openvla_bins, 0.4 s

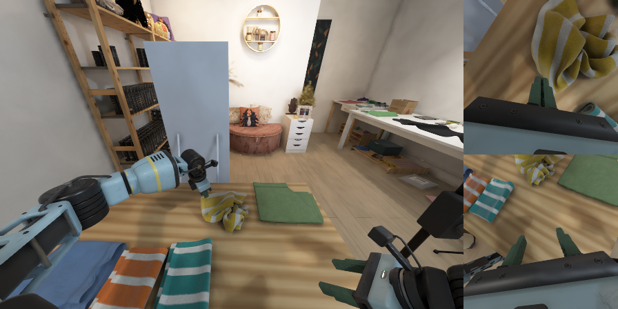R 226 271 344, -42 43 80, 77 -31 56, 61. L -118 179 697, 11 75 65, 50 52 -69, 3. Base. Head 17 29. Camera 872, 0 -88 -48

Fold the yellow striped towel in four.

128 128 128 128 128 128 141 141 85 101 147 138 150 10 128 128 128 128 128
